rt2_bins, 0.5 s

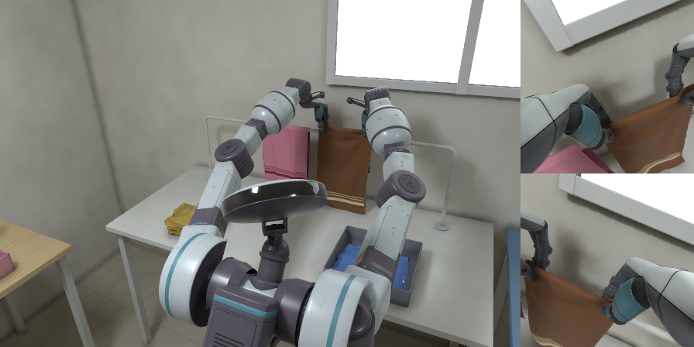R 1079 4 1193, 15 21 -97, 99 0 15, 0, tips 21 48 152, 30 66 154, 6 71 157. L 1079 193 1192, 8 -21 -97, -100 0 -8, 1, tips 21 -49 152, 30 -68 154, 6 -72 156. Base. Camera -554 -367 1816, 79 43 -44, 46 -89 -4

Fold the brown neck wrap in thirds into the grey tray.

0 128 128 130 128 128 128 255 128 130 128 128 128 128 128 128 128 128 128 130 128 128 128 255 128 128 128 128 128 128 128 128 128 128 128 128
